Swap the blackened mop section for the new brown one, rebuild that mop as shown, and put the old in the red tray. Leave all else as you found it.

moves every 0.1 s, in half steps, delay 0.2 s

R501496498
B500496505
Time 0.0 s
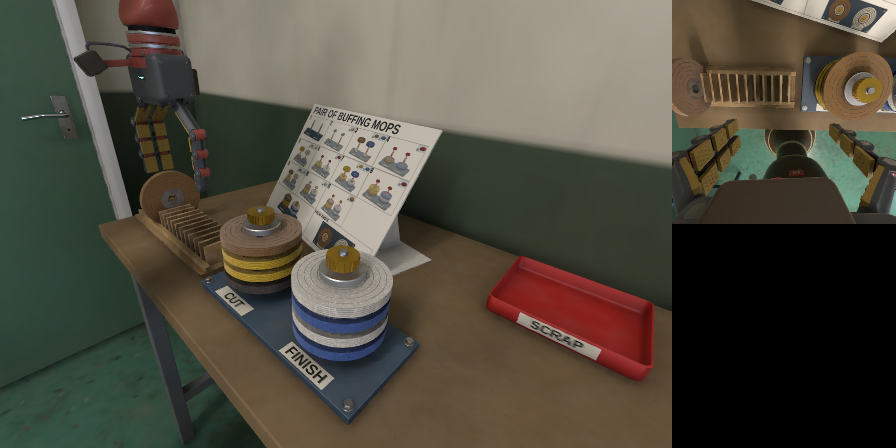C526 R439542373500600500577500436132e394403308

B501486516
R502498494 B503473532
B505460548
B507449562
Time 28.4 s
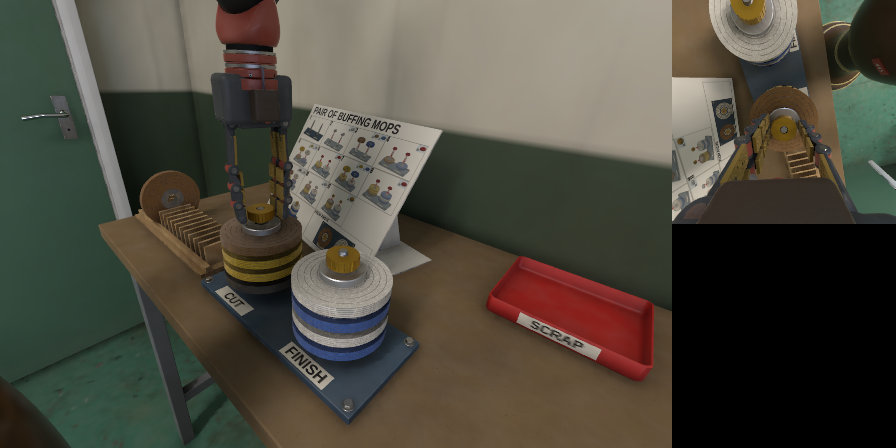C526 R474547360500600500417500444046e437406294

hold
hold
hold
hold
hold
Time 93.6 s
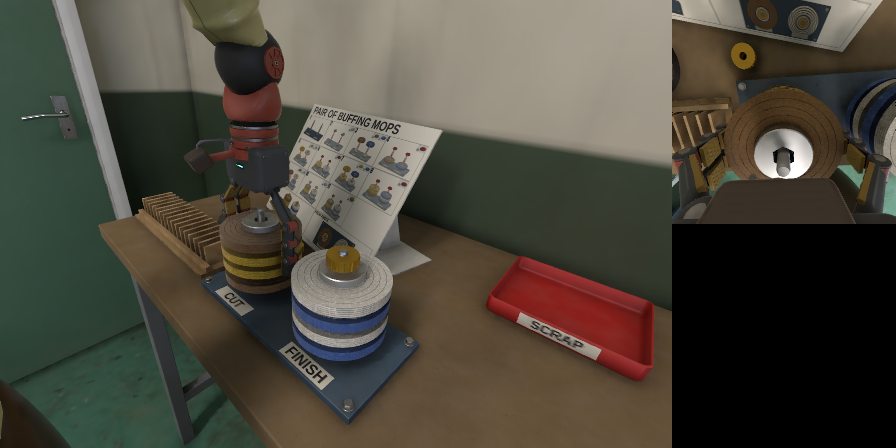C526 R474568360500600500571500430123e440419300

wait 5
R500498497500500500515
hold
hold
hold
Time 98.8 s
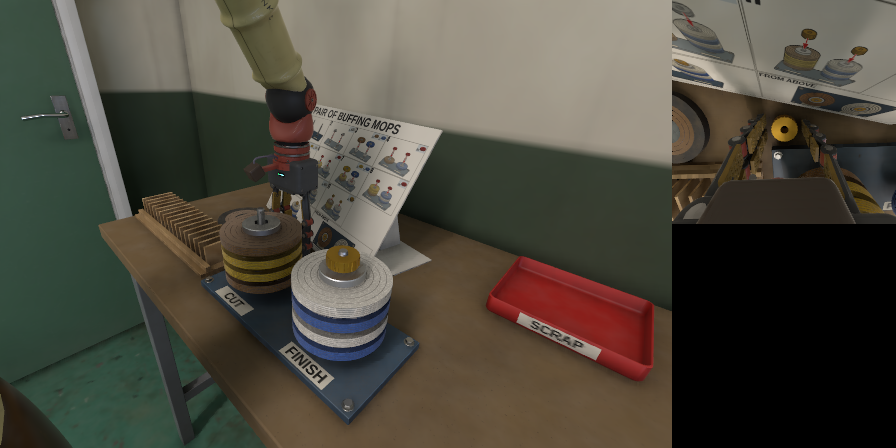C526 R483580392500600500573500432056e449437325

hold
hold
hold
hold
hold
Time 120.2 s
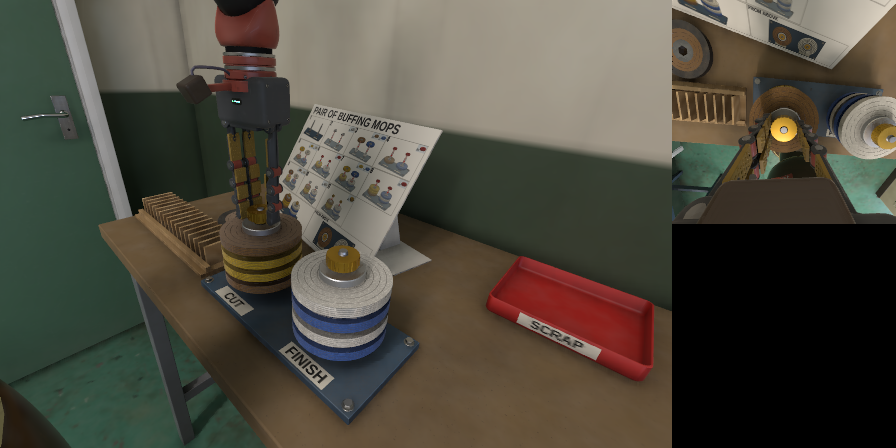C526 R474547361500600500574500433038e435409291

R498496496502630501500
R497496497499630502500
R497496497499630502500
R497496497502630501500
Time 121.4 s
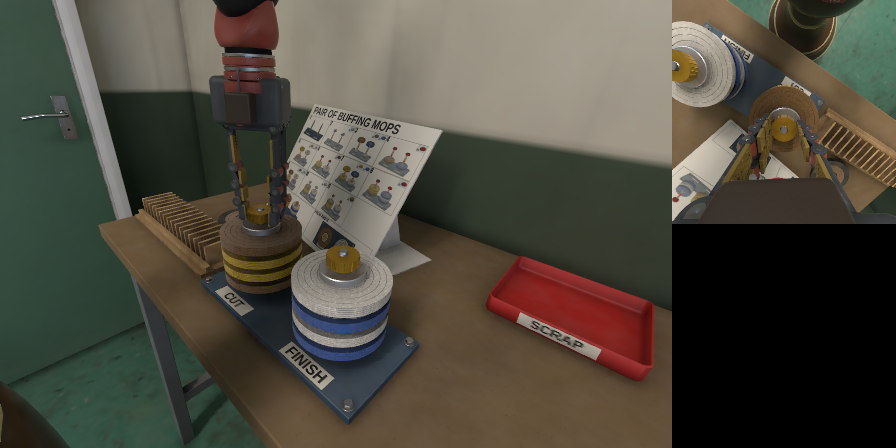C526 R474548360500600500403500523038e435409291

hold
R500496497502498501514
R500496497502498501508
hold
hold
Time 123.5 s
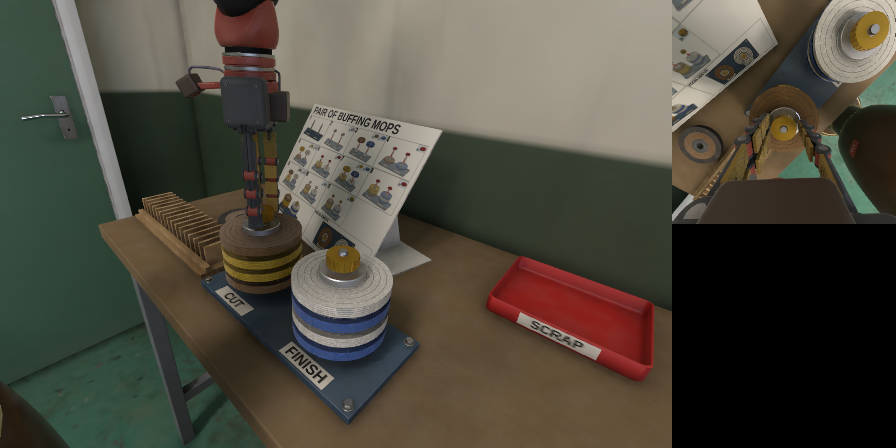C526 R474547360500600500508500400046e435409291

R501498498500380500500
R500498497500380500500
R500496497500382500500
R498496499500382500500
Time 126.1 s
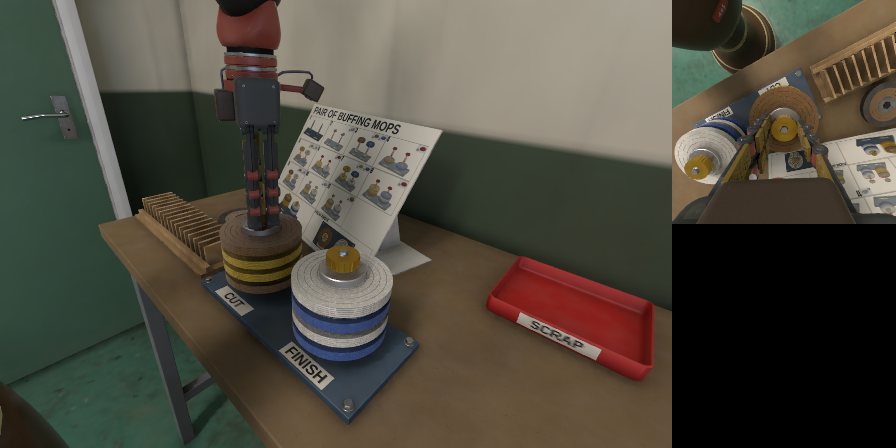C526 R474547360499600500462499593038e436409292

hold
hold
R500496497498528499500
R500496497498576499500
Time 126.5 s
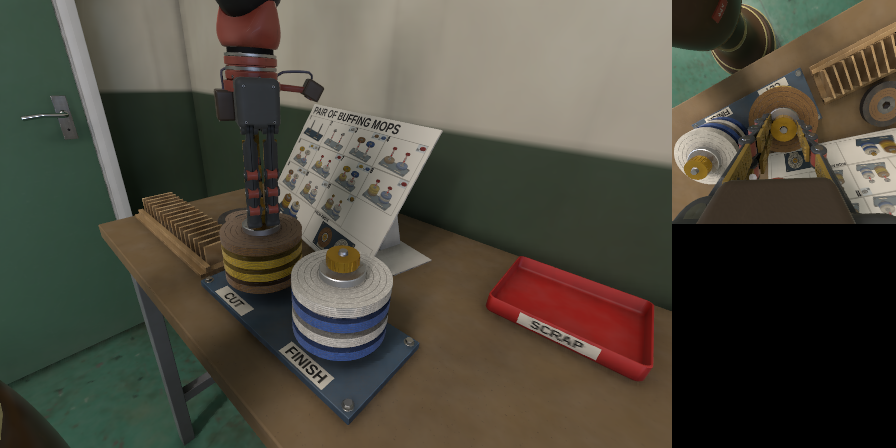C526 R474547360499600500462499593038e436409291

R500496497498612499500
R500496497500626500500
R500496497499628502500
R500496497499630502500
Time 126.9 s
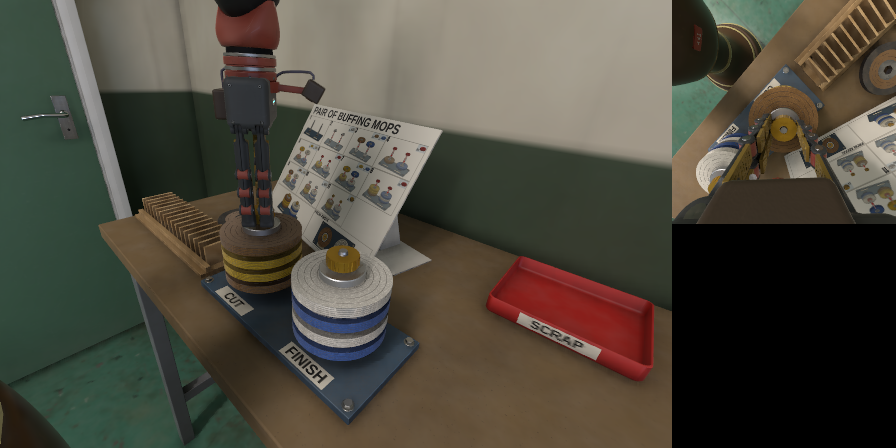C526 R474548361500600501505499600038e436409291

R498496496499630502500
R498496496499630502500
R498496496499630502500
R498496496499630502500
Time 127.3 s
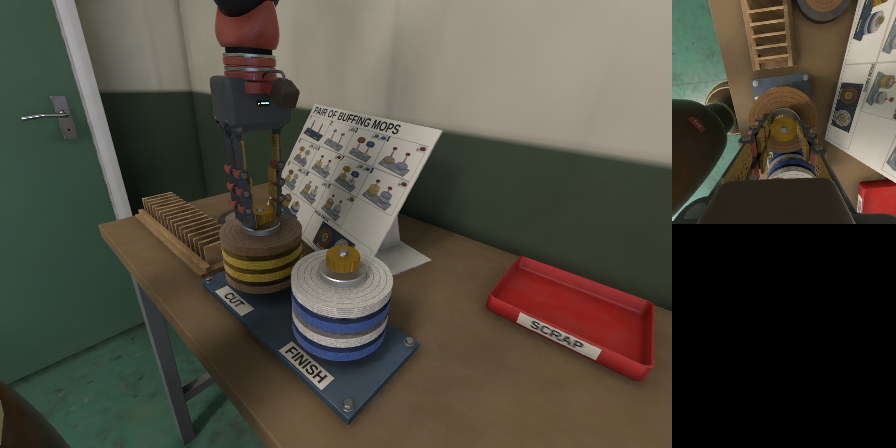C526 R474548361500600501581499559038e435408291

R498496496499628502500
R498496496499628502500
R498496496500630503500
R498496496500630503500
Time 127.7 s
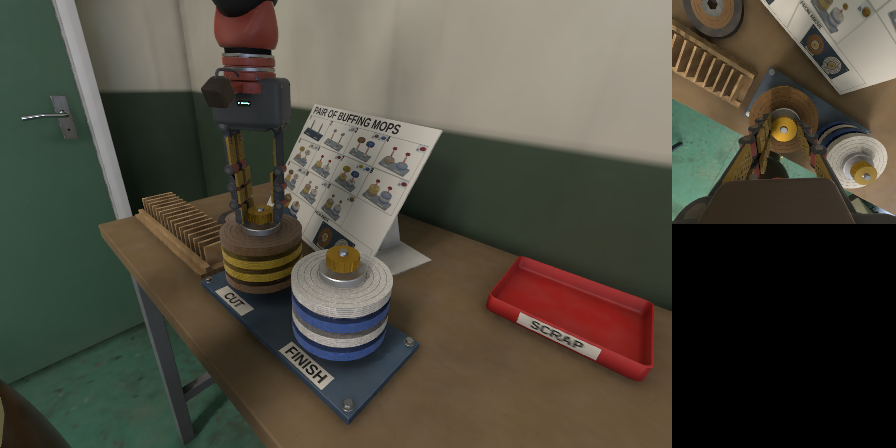C526 R474548361501600501596499473038e435408291

R497496497500630503500
R497496497500630503490
R497496497500630503500
R497496497502628501500e502508501
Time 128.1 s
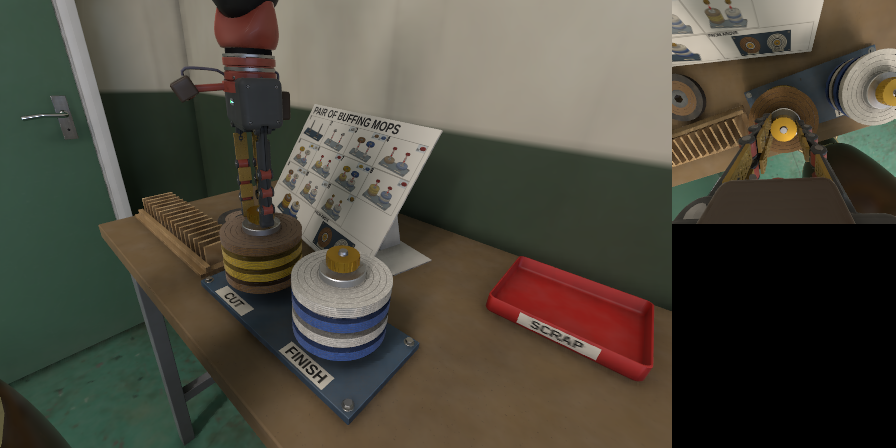C526 R474548360501600500539500408038e435408292

R498496499502628501500
R498496499500630500500
R498496499500630500500
R498496499500630500500
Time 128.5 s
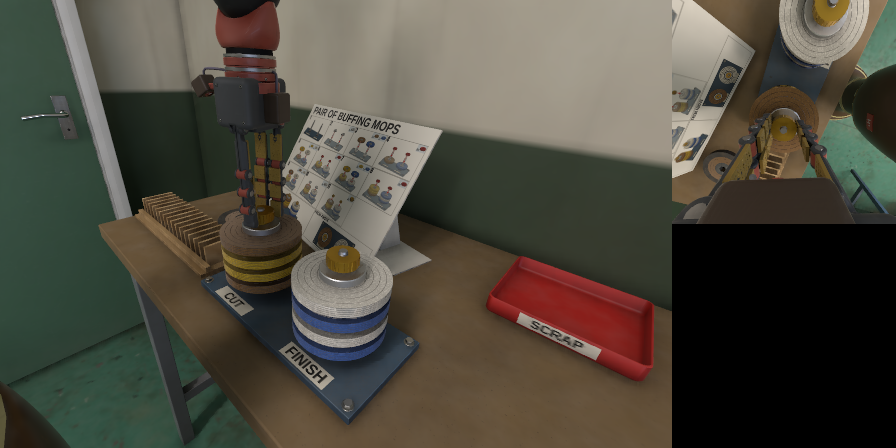C526 R474548360500600500453500412038e435409291

R498496499500630500500
R498496499500630500500
R500496497500602500500
R500496497500554500500
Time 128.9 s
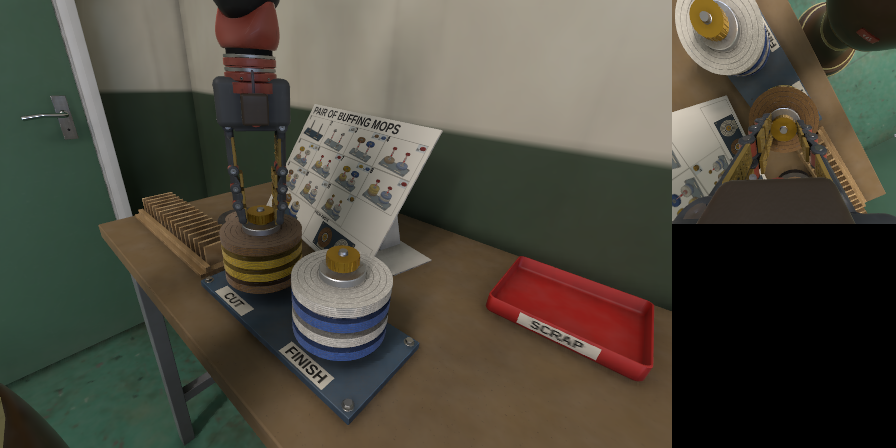C526 R474548360500600500402500482038e435409291

hold
hold
hold
R500496497500500500515
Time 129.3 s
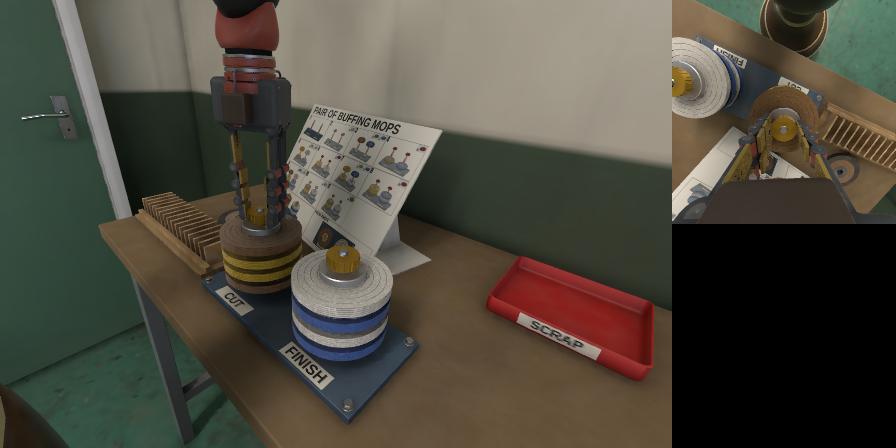C526 R474548360500600500404500528038e435409291

R500496497500500500508
hold
hold
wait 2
R500498500500474500500
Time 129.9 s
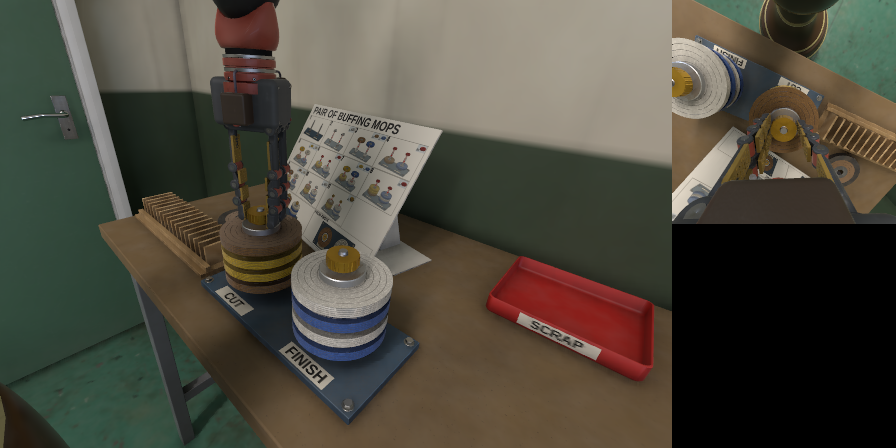C526 R474548360500600500404500528044e435409291

R500498500500428500500
R500496497500390500500
R500496497500376500500
R500496497502374501500
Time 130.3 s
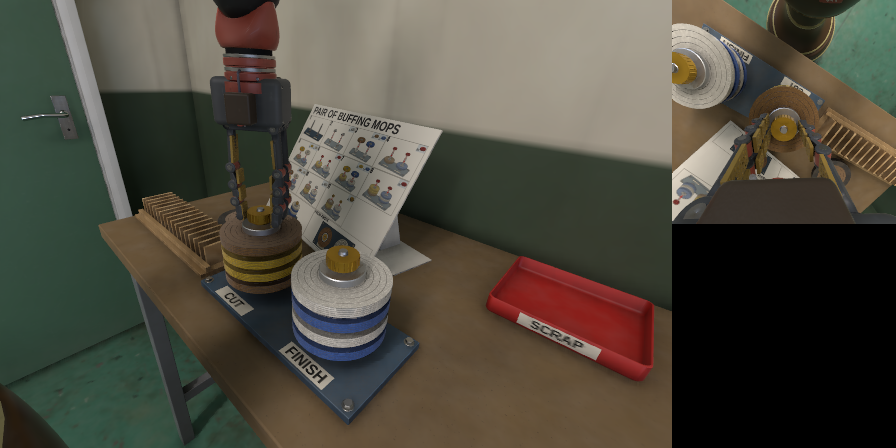C526 R474548360500600500400500508046e436409292

R500498497502374501500
R500498497500374500500
R500498497501376498500
R498496499501376498500
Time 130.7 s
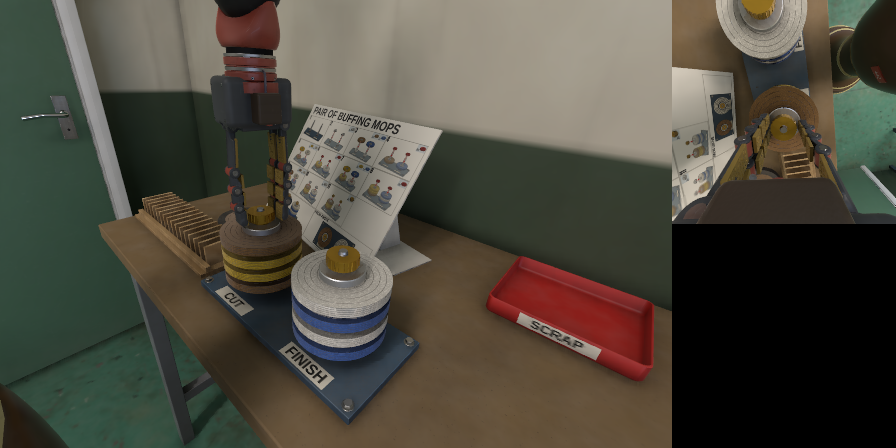C526 R474548360500600500430500429046e436409291

R500496497500374500500
R501496498500374500500
R501498498500374500500
R500498497500376500500
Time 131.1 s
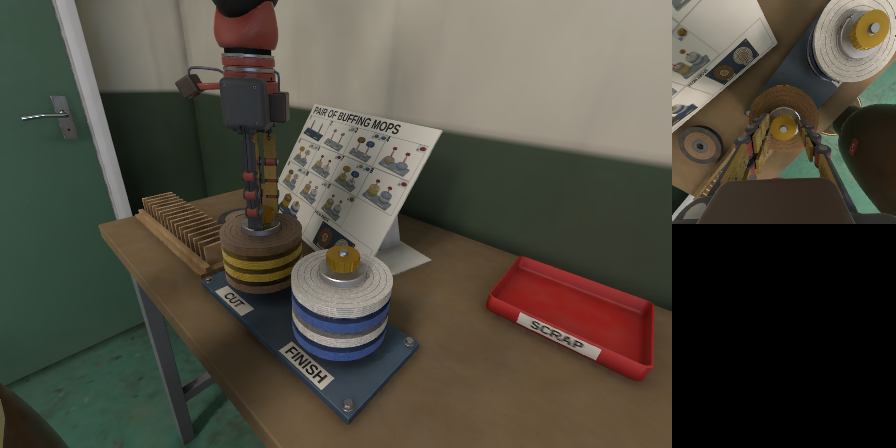C526 R474548360500600500509500400046e435409291

R500498497500374500500
R498496499500374500500
R498496499500374500500
R500498497500376500500
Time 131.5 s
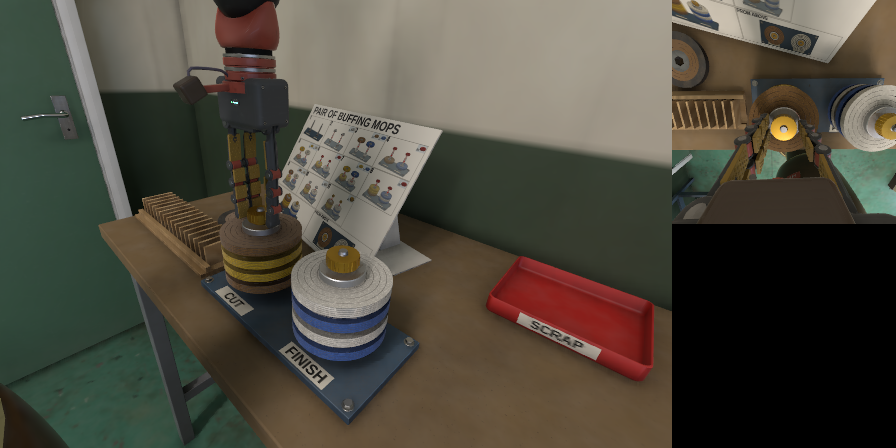C526 R474548360500600500582500443046e436409291

R500498497502376501500
R501498498502374501500
R501496498501374498500
R500496497501374498500
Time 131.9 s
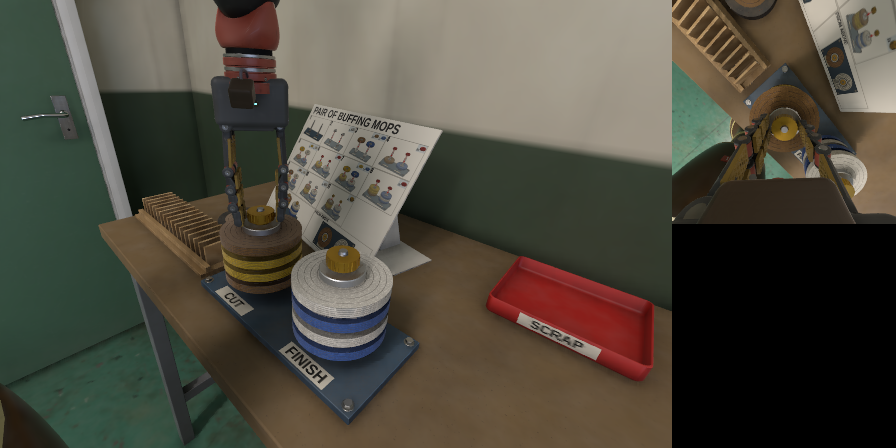C526 R474548360500600500597500526046e436409292

R497496497501374498500
R498498499500400500500
R501498498500448500500
R501498498
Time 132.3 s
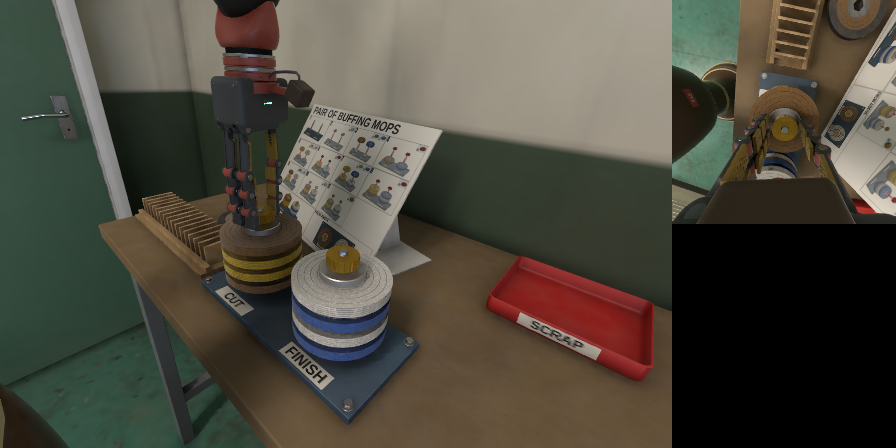C526 R474548360500600500542500591046e435409291

hold
hold
R500496497500500500484
hold
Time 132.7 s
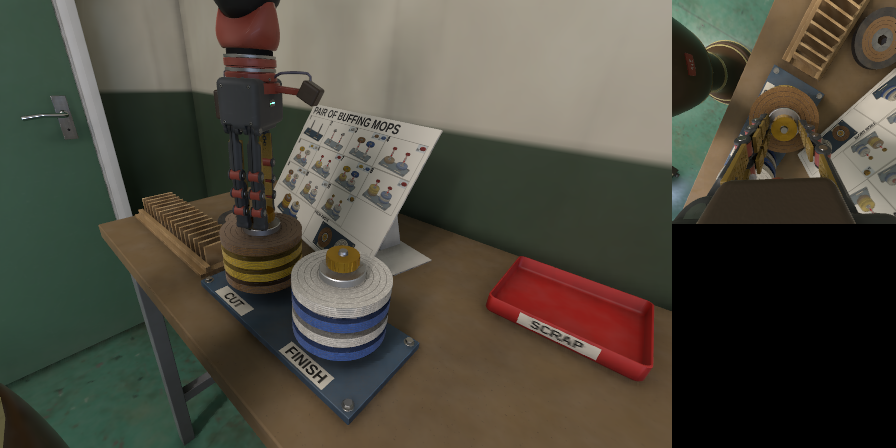C526 R474548360500600500520500598046e436409292

hold
hold
hold
hold
hold
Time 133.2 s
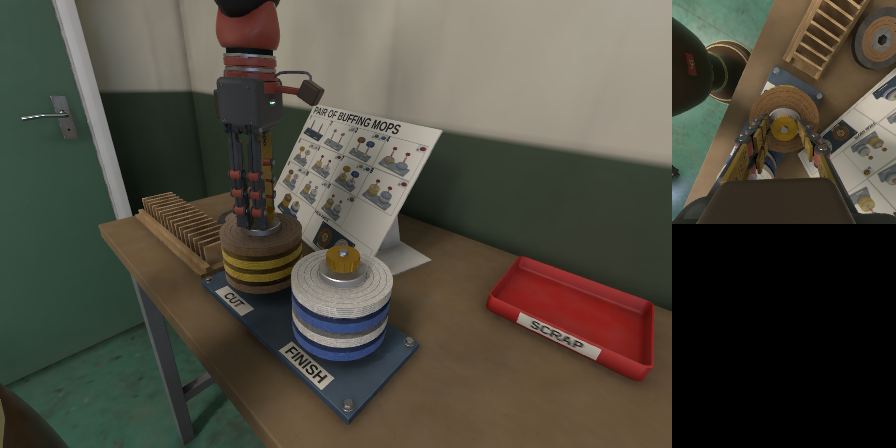C526 R474548360500600500520500598042e436409292

R498498496
hold
hold
R498498496500526500500
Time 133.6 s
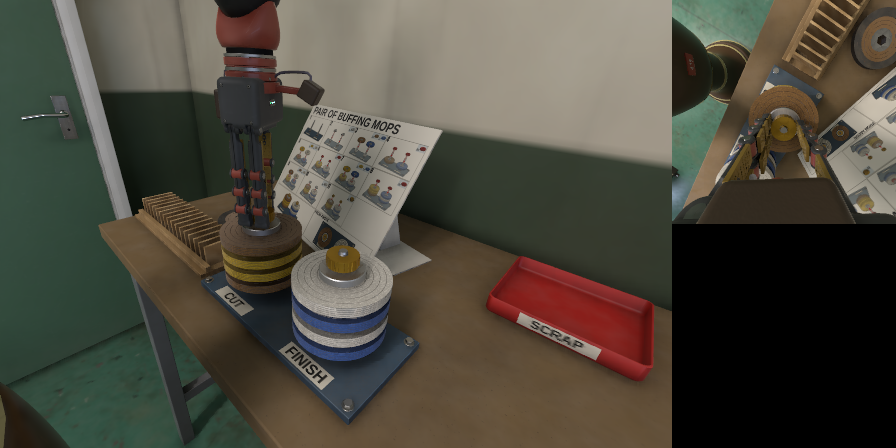C526 R474548361500600500520500598038e436409291

R498498496500574500500
R498498496500614500500
R498498496500628500500
R498498496500630500500
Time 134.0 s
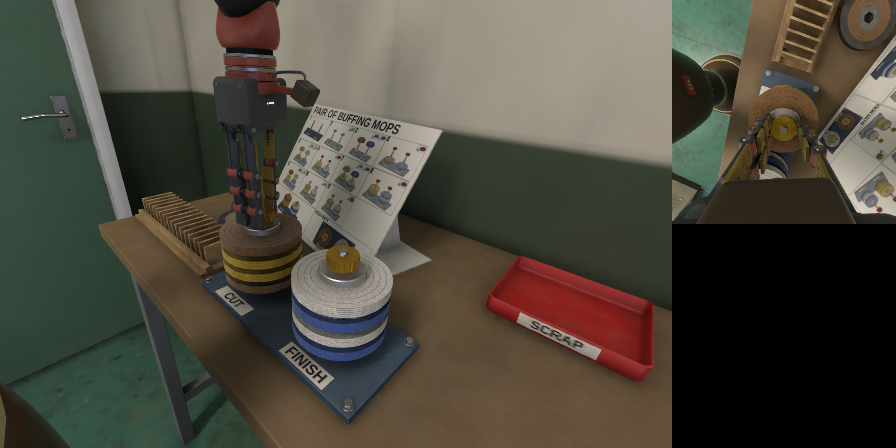C526 R474548361500600500549500587038e435409291

R498498496500630500500
R498498496500632500500
R498498496500632500500
R497498497500630500500
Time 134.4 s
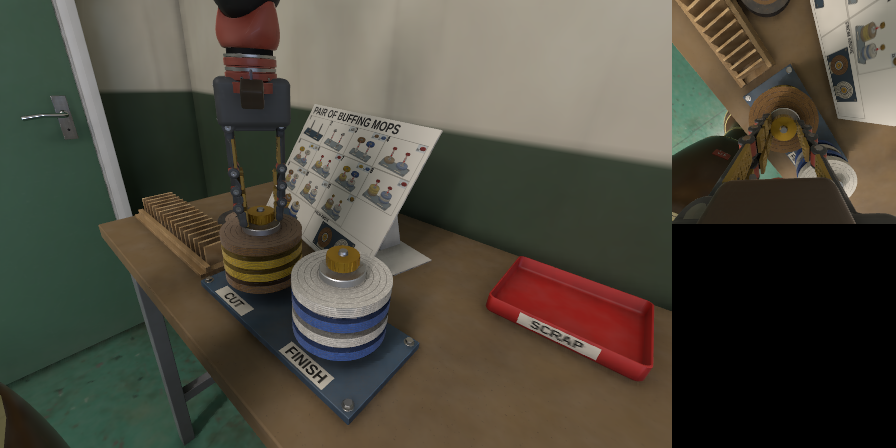C526 R474548360500600500599500516038e435409291

R497498497499630502500
R497498497499630502500
R497498497500632500500
R498498499500632500500
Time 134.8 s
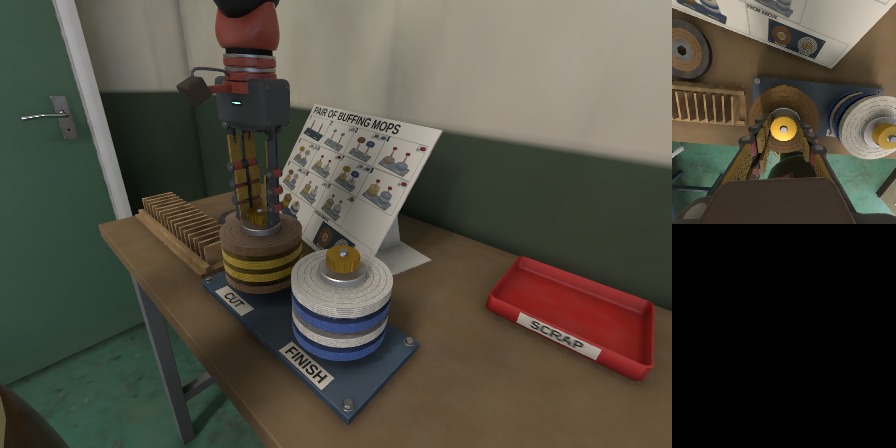C526 R474548360500600500574500433038e435409291

R498498499500630500500
R498498499500616500500
R498498499500592500500
R498498499500572500500
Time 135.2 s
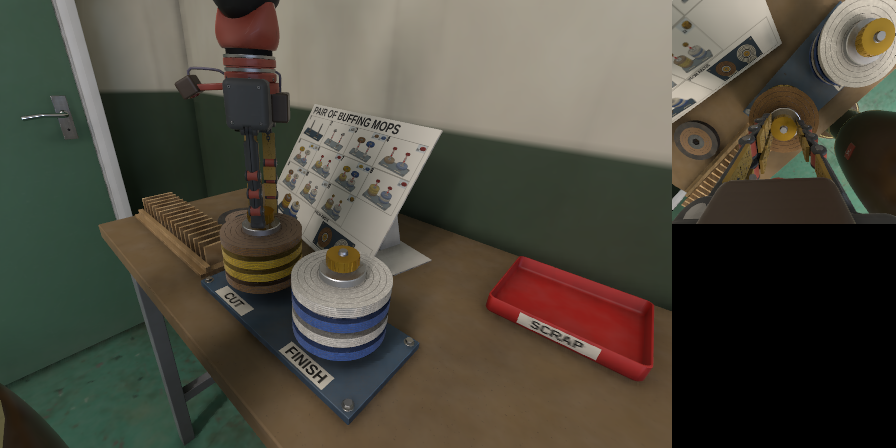C526 R474548360500600500494500400038e436409292

R500498497500564500500
R500498497500564500500
R500498497500564500500
R500498497500564500500
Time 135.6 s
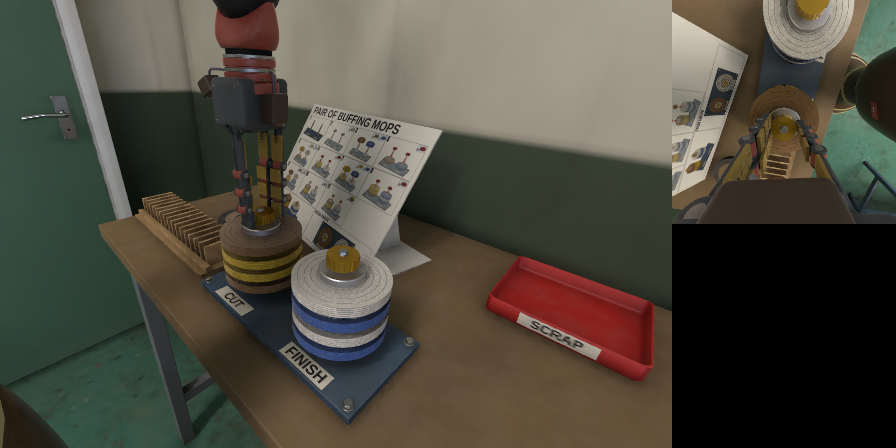C526 R474548360500600500446500416038e436409292

R500498497500564500500
R500498497500552500500
R500498497500528500500
hold
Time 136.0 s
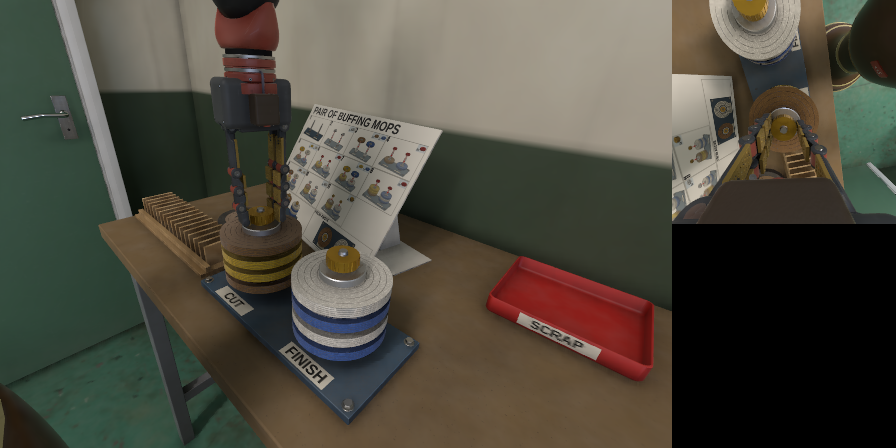C526 R474548360500600500416500446038e436409292

hold
R500498497500502500540
R500498497500502500540
R500498497500502500540
R500498497500502500540
R500498497500502500540
R500496500500500500540
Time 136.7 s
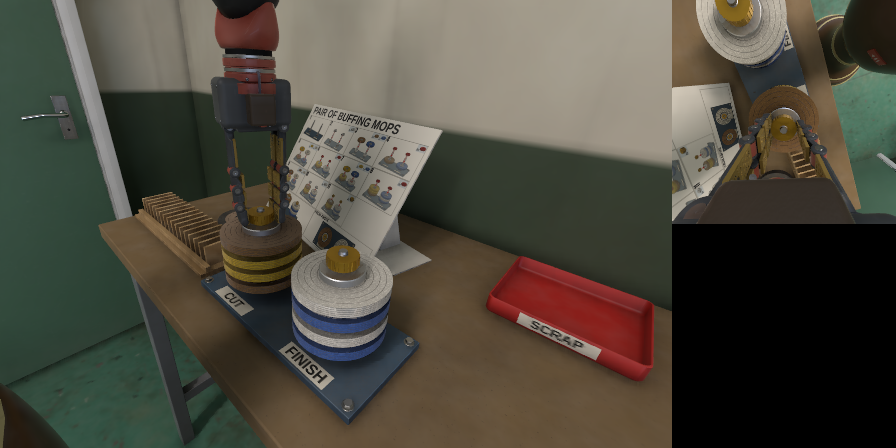C526 R474548360500600500413500451038e436409292

R500496500500500500540
R498492499502500501540
R500476497502500501540
R500456500500496500540
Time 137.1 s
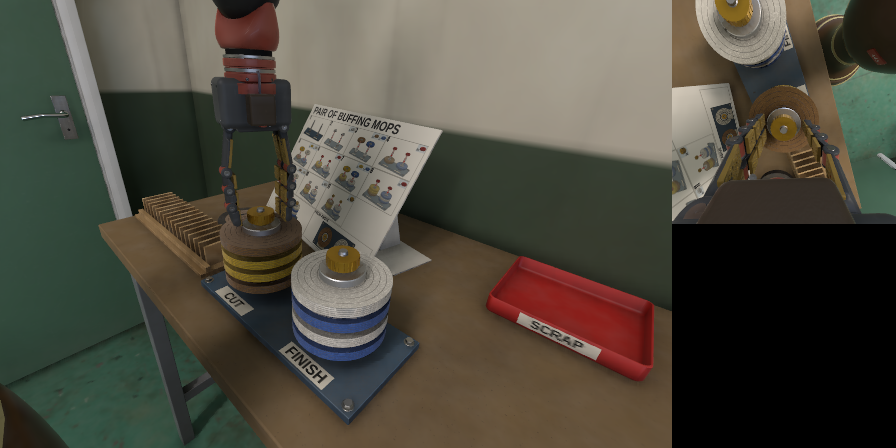C526 R474548360500600500412500452064e436409292

R494452513500476500540
R486464533500452500540
R474496562500434500532
R466526584500426500500
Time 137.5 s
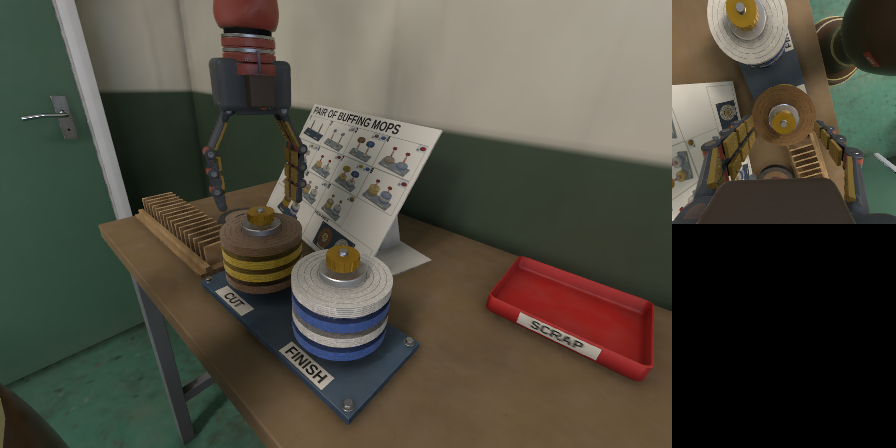C526 R474542361500600500415500447100e434407289

R460544595500422500500
R460546595500422500500
R459546593503424500500
R459546593504424501500
